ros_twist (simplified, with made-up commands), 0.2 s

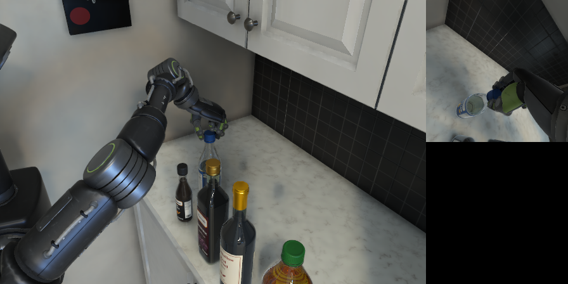R 511 196 234, -1 0 -100, 100 1 -1, 25, tips 16 28 113, 25 69 114, 7 70 114, -12 46 58, -25 44 53. Camera 281 -575 737, 25 80 -55, 95 -30 0

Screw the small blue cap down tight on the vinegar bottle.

twist: {linear: {x: -0.001, y: 0.001, z: 0.000}, angular: {x: -0.01, y: -0.05, z: -0.76}}
gripper: {position: 0.010}
thumb: {thumb_x: 0.000, thumb_y: 0.000, thumb_z: 0.000}
index: {index_x: 0.000, index_y: 0.000, index_z: 0.000}
middle: {middle_x: 0.000, middle_y: 0.000, middle_z: 0.000}
ring: {ring_x: 0.000, ring_y: 0.005, ring_z: -0.001}
little: {little_x: -0.002, little_y: 0.005, little_z: -0.003}
